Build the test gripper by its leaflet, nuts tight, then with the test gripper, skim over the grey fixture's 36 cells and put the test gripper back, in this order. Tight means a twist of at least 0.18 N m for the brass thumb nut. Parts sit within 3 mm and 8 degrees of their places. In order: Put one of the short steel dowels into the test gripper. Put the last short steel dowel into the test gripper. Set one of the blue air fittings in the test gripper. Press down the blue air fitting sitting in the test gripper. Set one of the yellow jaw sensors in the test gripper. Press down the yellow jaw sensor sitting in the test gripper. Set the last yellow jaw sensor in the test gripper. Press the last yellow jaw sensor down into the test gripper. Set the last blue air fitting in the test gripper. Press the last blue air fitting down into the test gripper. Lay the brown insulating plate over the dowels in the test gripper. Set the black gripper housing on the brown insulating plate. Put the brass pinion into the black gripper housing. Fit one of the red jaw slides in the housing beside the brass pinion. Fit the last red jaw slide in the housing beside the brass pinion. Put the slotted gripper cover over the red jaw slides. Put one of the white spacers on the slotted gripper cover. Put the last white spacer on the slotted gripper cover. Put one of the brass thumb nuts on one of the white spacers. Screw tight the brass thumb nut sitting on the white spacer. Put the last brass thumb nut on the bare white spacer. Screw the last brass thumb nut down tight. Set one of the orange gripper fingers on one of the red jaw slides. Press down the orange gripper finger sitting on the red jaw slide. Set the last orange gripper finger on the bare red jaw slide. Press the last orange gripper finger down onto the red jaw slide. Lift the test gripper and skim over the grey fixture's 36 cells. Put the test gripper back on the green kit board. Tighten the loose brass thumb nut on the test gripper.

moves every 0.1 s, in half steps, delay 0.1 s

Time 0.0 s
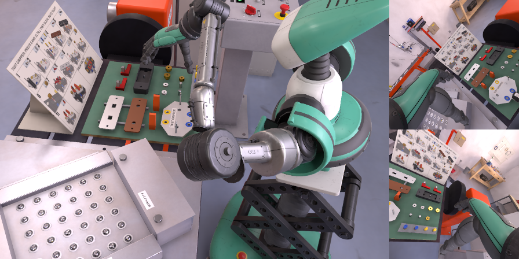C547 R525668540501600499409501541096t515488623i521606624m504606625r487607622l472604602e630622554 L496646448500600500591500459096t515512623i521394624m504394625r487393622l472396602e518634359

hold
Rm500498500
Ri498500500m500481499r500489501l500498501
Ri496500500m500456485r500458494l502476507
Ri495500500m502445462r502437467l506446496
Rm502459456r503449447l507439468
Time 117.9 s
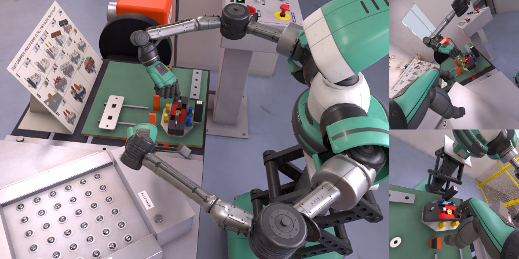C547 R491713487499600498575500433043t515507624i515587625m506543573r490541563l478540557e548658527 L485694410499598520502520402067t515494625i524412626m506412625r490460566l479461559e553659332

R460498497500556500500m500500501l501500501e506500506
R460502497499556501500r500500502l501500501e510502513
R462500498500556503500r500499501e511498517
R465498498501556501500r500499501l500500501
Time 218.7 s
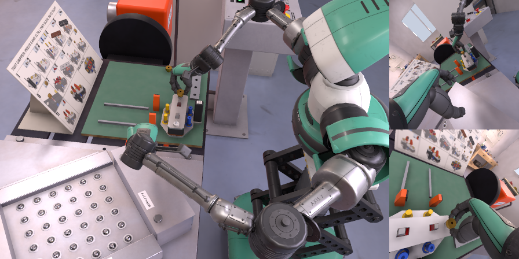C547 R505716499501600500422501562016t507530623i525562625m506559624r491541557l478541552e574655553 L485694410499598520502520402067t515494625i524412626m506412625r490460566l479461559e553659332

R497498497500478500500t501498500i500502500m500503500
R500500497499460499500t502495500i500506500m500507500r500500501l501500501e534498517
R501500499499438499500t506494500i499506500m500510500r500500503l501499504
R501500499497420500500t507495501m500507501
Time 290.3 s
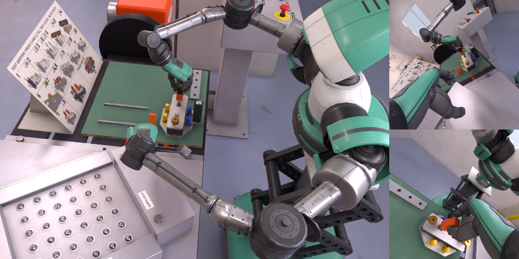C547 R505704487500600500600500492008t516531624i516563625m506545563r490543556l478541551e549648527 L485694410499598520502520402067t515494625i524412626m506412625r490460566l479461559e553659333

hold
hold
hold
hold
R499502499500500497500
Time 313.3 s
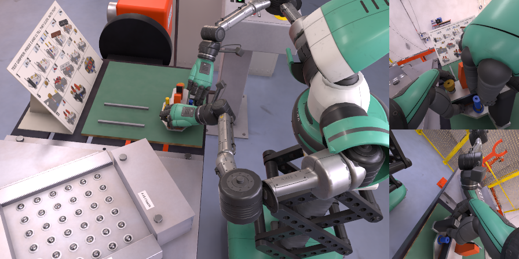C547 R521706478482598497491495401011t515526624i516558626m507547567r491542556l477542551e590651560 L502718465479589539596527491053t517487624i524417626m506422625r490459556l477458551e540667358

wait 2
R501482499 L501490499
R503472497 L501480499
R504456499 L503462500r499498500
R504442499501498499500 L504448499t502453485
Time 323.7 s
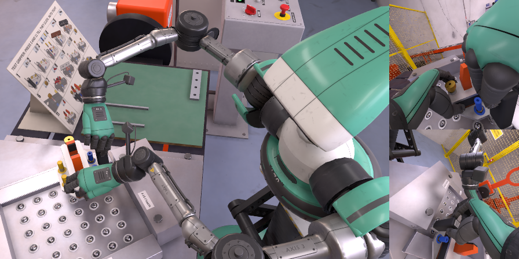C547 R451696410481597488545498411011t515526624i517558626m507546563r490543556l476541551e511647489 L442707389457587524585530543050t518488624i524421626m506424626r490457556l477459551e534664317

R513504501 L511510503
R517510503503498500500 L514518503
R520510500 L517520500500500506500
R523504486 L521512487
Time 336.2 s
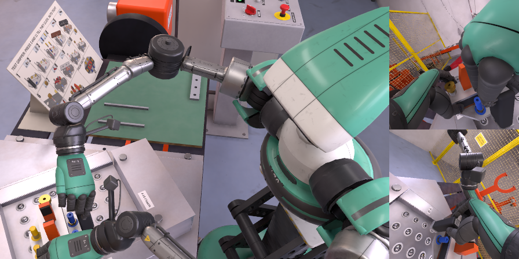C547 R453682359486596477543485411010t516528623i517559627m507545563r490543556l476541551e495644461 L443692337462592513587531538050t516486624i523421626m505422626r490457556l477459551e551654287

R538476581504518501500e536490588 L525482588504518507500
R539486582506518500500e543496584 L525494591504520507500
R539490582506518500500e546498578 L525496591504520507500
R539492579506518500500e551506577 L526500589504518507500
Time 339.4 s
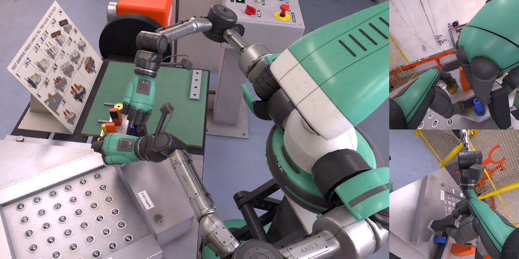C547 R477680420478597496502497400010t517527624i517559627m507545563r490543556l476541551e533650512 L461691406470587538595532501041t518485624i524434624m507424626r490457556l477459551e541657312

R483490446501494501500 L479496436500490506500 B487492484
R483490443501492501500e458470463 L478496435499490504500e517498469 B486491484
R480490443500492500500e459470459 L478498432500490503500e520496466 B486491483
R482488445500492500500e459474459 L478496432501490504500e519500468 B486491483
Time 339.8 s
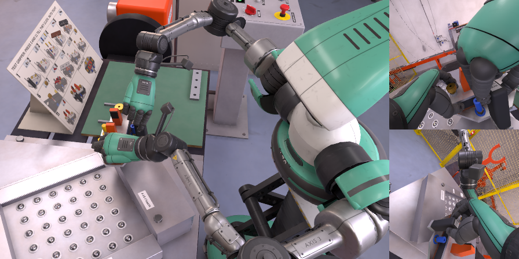C547 R478680420478597497502497400010t517527624i517559627m507545563r490543556l476541551e534644513 L461691406470587538595532501041t517485624i524434624m507424626r490457556l477459551e544656314

R480490443501492501500e461478457 L478496432500490506500e519502470 B486491483
R480490441501492501500e459484456 L476498431500490506500 B486490483
R482490442499494501500e463486457 L478496432500490506500 B486490483
R482490445499494501500e466486457 L478498435500490503500 B486491483
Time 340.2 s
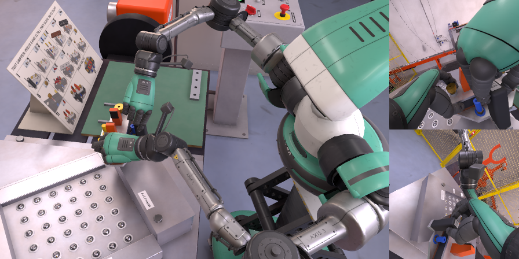C547 R478679420478597497503497400010t517527624i517559627m507545563r490543556l476541551e535641513 L461690406470587539595533501041t517486624i524434624m507425626r490457556l477459551e548656317

R482490448501494501500e465488453 L479498436500490503500 B487492484
R483488446501492501500e468486453 L479494436500490506500 B488492485
R483490449e470490456 L480498438500492506500 B488492485
R485488453500494500500e473494459 L480496443500492506500 B488492486
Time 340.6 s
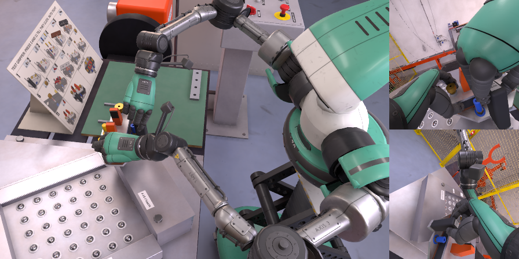C547 R478680420478597497502497400010t517527624i517559627m507545563r490543556l476541551e537639511 L461691406470587538595532501041t517486624i524434624m507425626r490457556l477459551e551656319

R489490458500494500500e476496462 L482498448501492504500 B489492487
R489488460500494503500e480490463 L485494450501492504500 B490493488
R490490465e483494469 L485496453500492503500 B491494489
R492490466500496500500e485496470 L485496456 B492495490
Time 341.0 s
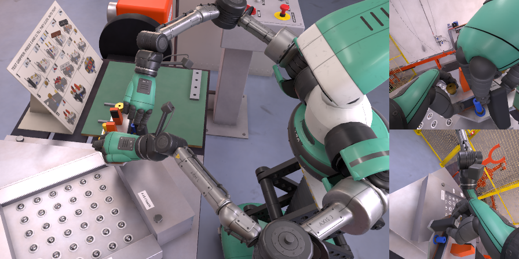C547 R478680421477597497502497400010t516527624i517559627m507545563r490543556l476541551e540638510 L461691407470587539595532501041t517486624i524434624m507425626r490457556l477459551e554656322

R493490470500496500500e486494472 L487496462500494506500 B493496492
R496490479500496500500 L490496467 B494496493
R499488482 L492496475501494504500 B496497494
R501488487501498501500 L492494480 B497498496
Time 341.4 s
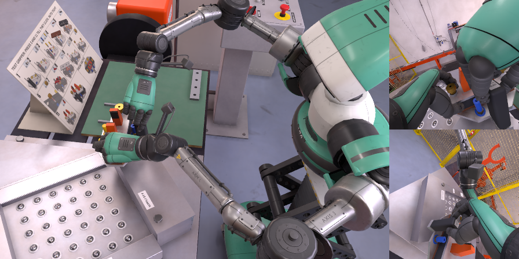C547 R478680421478597497502497400010t516527624i517559627m507545563r490543556l476541551e541638509 L461691407470587538595533500041t517486624i524434624m507425626r490457556l477459551e556656323

R501490493 L494496483
B499499499
Lm498517494
R508490500
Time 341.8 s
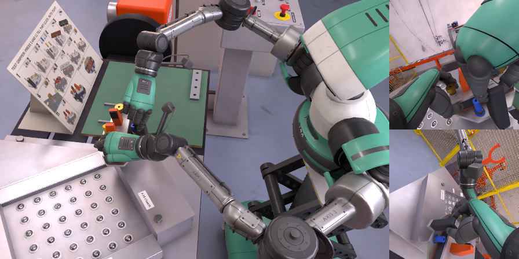C547 R478680421477597497502497400010t516527624i517559627m507545563r490543556l476541551e542638508 L461691407470587539595532500036t515485624i524435623m507434623r490457556l477459551e556656324

hold
L496496490
hold
hold
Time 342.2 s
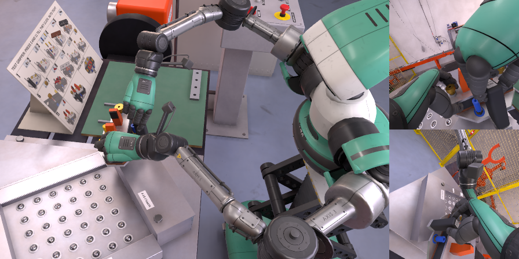C547 R477680421477597497502497400010t516527624i517559627m507545563r490543556l476541551e541638508 L461691407470587539595533500035t514485624i524436623m506433624r490457556l477459551e556656324

hold
R507490504500500500500 L507494504499498504500
R511488509 L511494509t505454484i498511497m500515494
R520486517 L515490516500500506500t504460488i498509498m500513495l501500501
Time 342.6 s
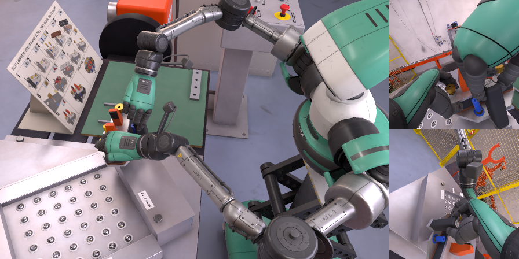C547 R478680422478597497501497400010t516527624i517559627m507545563r490543556l476541551e542638509 L462691408470588538594533499035t514484624i524435623m505433624r490457556l477459551e556656324

R525484523500500503500 L518488521t503465491i498506499m501511496r499501501
R531484534 L525488531t503471493i499504499m501509497l502500502
R539484543500500503500 L531488540500498506500t503477496i499502500m501507498r500501502l502501502
R545484551500500503500 L537488548501498501500t502483498i499500500m500505499r500501503l502501502
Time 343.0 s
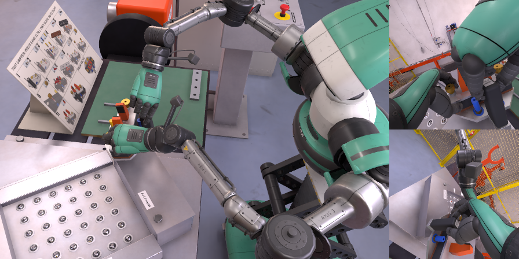C547 R483678428476597496501497400010t516527624i517559627m507545563r490543556l476541551e547638517 L467689416469587538594534498036t513484624i524433624m506431625r490457558l477459552e555656325

R549486555500500503500e545502557 L541488553501498501500t502489499i499497500m500502499r500502503l501501503e489494517
R552488558500500503500e549504558 L542490554500500506500i499498500r500502503l501500503e487494521
R552490558500500503500e552510555 L542492554r500501503l502500502e487500521
R552490558500500503500e555514553 L541494553500498506500t502489499i500502500m500506498l502500502e484502527
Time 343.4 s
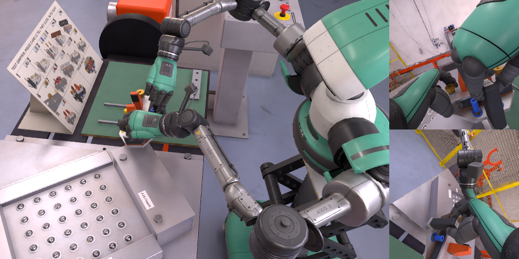C547 R492678441473596495500495400010t517527624i517559627m507545563r490543556l476541551e557640530 L476688428469587538594534497038t514482624i523430625m506428626r490459561l477461556e552655330

R553494560500500503500e556518551 L541496553500498508500t501487499i500503500e483504531
R552494558500500503500e559522548 L541496553t501499500m500507499r500501504l501500504e483504534
R552494558501500504500e561524544 L542496554499498507500i500503500m500508498l501500503e483502537
R553496560503502503500e563528541 L544498555499498507500t500499500i500504500m500508498e481502541
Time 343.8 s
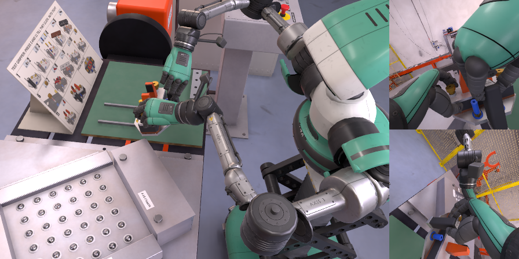C547 R502678453470595495500494400010t517527624i517559627m507545563r490543556l476541551e569646540 L485688440467587538593537496040t515486624i524431625m506431627r490460565l478461559e548656337

R552494558500502503500e566530536 L541498555500500508500t500498500m500504498e483502545
R551496557500500503500 L541500555499500510500t500498500i499504500e484502544
R551498557501500504500 L542500554t500497500i499505500e484502549
R551504557 L542508554499498507500t500496501i499505500e486506551
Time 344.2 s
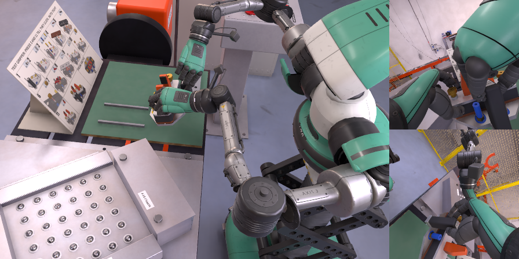C547 R511679466467594495499494400010t518527624i517559627m507545563r490543556l476541551e584653548 L494689453464586538591540495046t515493624i524434626m506430628r490460566l478461560e544656347

R548512554500502503500 L539516551499500507500t500495501i500506500e488510551
R544524547 L535532544499500507500t500495501i500507500e491516545
R538540538501500501500 L530546535t500497500i500507499e493524541
R527550524500500503500 L520558523500498506500t499497500i499509499e496530530
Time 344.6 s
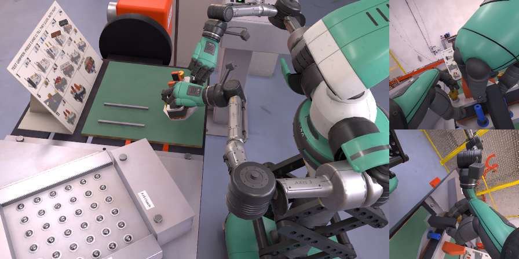C547 R519686476465594494498493400010t519527624i517559627m507545563r490543556l476541551e599662551 L502695464462585537590543494047t516499624i524440626m506433626r490460566l478461560e542659357

R521558513500500503500t500541480 L508564511500498506500t499497500i500507499e499532518
R513554504 L506562503500500506500i500505500e500530511
R506546500t497540481i510457472 L504556499t500490500i499503499m500504499
R503558497501500499500 L500548497499500501500t502471497i497510495m500512495r500500498l500500498
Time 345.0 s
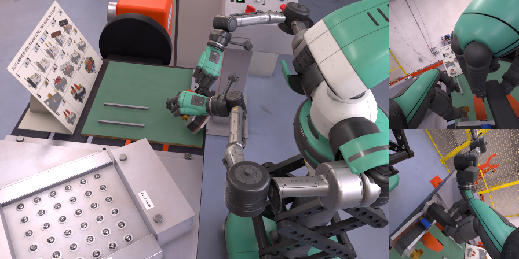C547 R522696479462592494497493400009t522528624i515560626m506545563r490543556l477541551e606665551 L505706466459583538588546494034t516490624i524448625m506435625r490460566l479461560e542665360

R499562496 L493550499t502458489i495519491m499521491r500500497l501500497
R499552496 L486544500t501459486i495520491m499521491r500500497
R501540496499496496500 L482540499t499466486i497513494m499516494r500500497l501499498
R503528497500496497500 Lt494503502i502491505m501489508r500499502l501500503
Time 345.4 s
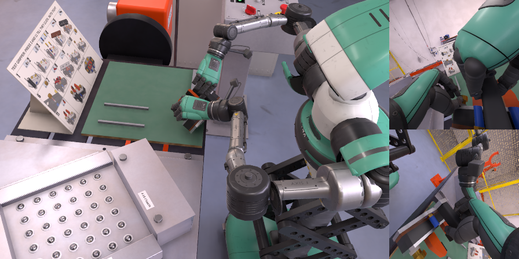C547 R521702478461592494496492400007t523530623i517558625m508546562r490543556l476541551e607665551 L505710466460583539589546494000t522470623i522457622m505459616r491460563l478461557e542668361

R506520500 Lt493499502i502493503m501489510
Lt492497502m501492508
Lt490498502m500501502
Lt490497501
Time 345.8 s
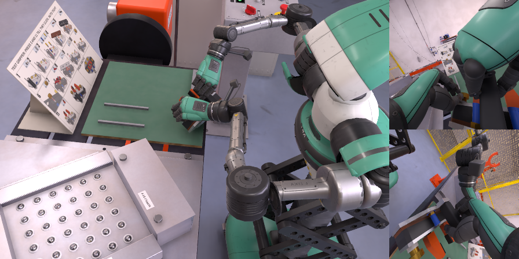C547 R522703478461592494496492400006t525530623i517557625m508546562r490543556l476541551e608666551 L506710466460583539589545493000t525464623i524449625m506449626r491460566l479461560e542668361

R496494501500500500500 L493504501500500500500t490497501
Lt489496501
Lt491496500
Lt495494500
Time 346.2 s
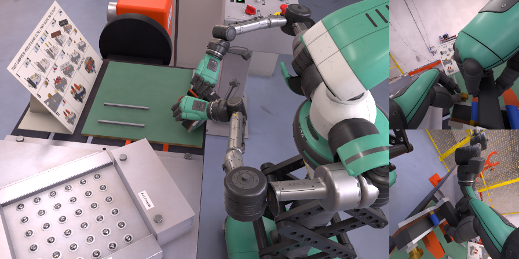C547 R520702479461592494495491401006t526530623i516557625m507545562r490543556l477541551e608666550 L505710467461583539589545493000t518461625i524449625m506450626r491459566l479461560e542668361

Lt499484494i498508497m500507496r499500499l500500499
L500502497t503470485i495516493m499514491r499500497l500500497
L500494494t505463478i494520490m498517488l501500497
L500488492m498518488r500500497l501499497
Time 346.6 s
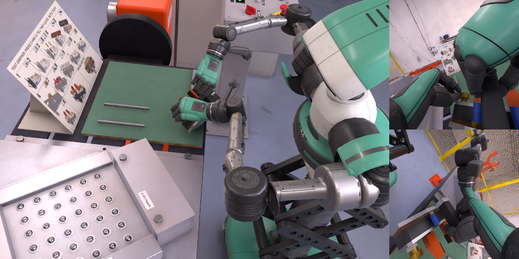C547 R521702479461592494495491400006t526530623i516557625m507545562r490543556l477541551e608666550 L505710466461583539589545493000t516452622i526453624m505455622r490460563l478461558e542668360

L496480484t505467477i492516491m499515490r500500497l501499497
L497474477t505469479m499513491l500500498
L499464465t503483489i497506496m500502497r500500499l501501500e503474463
L500456452t500515503i501484502m501476505r500500502l501501502e506468452
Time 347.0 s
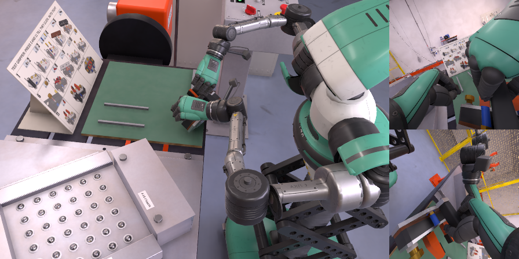C547 R521702479461592494496491400006t526530623i516557625m506545562r490543556l477541551e608666551 L504705461460583539589545493000t515448620i524452624m505459619r490460561l479460555e543665355

L500450443t500541505i503465502m501456507l500501504e512468441
L502450439t500542506i501469501m501459508r500500502e516472436
L503452441t498536502i499476499m500474502r500500502l500500502e519472439
L503458446i498489498m500489499r500500502
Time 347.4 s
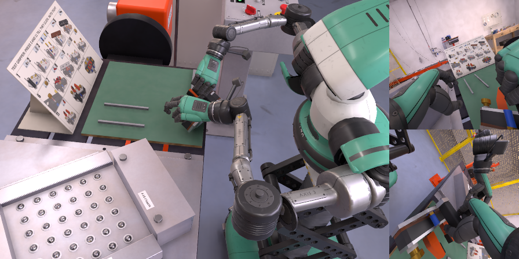C547 R521702479461592494496491400006t526530623i516557625m506545562r490543556l477541551e608666551 L505695449460583539589545494055t515487625i525418626m506417626r490460563l478461559e546659342

L503466460i499494499r500500502
L503480475m500497500r500500502
L500490489
hold
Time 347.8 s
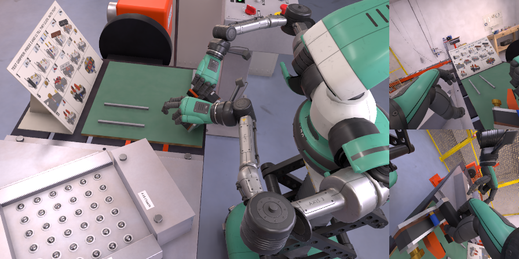C547 R521702479461592494496491400006t526530623i516557625m506545562r490543556l477541551e608666551 L505689443460583539589545493068t514495624i524412625m506411625r490460566l479461559e549656336

hold
L501500499
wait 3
R500492500
R499486499t495538481i509459474l501501500
R496478499
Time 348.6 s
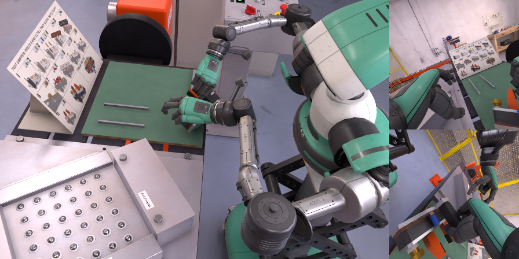C547 R521702479461592494496492400006t526530623i516557625m506545562r490543556l477541551e608666551 L505690443460583538589545493068t514495624i524412625m506411625r490460566l479461559e549656336

R492472500500498500500
R484472501500494500500
R475478500501490501500
R463484500503486503500
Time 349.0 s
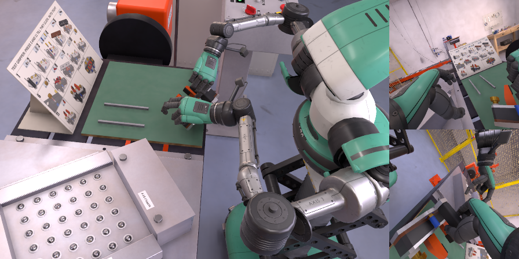C547 R518699479461592493499492400007t524530623i516557625m506546562r490543556l478542551e603664551 L505690443460583538589545493068t514495624i524412625m506411625r490460566l479461559e549656336

R453490501503482503500
R449490503501478504500
R449490503501476504500
R449490503503476506500
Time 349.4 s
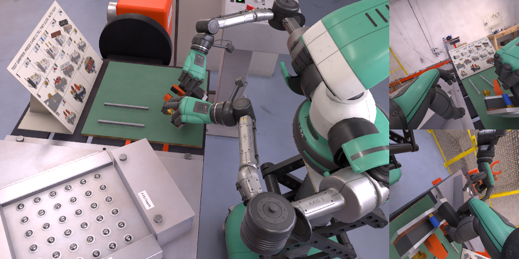C547 R507699479459591488514493401007t524530623i516557625m506546562r490543556l478542551e590659549 L504690443460583538589545493068t514495624i524412625m506411625r490460566l479461559e549656336

R449490503503476506500
R450488501503478506500
R453488501504480504500
R460490503503484503500e455480483
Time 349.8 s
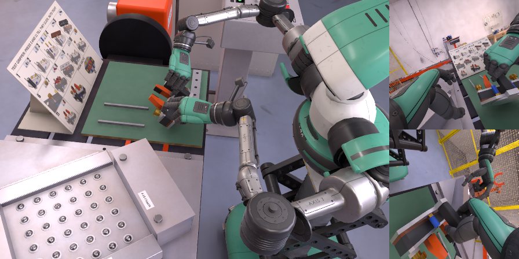C547 R495699479458589482531495405006t524530623i516557625m506546562r490543556l478542551e578655546 L504690443460583538589545493068t514495624i524412625m506411625r490460566l479461559e549656336

R470490501503490503500e463484483
R480486500e477490489
R492488500501498501500e484496493
R499488501e494496497
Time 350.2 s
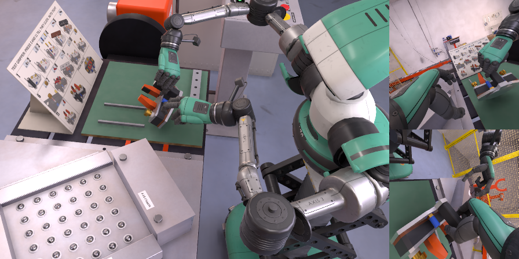C547 R488699479458589480537497407006t524530623i516557625m506546562r490543556l478542551e572653543 L504690443460583538589545493068t514495624i524412625m506411625r490460566l479461559e549656336

R503490500e500498500
Re500496500
hold
hold
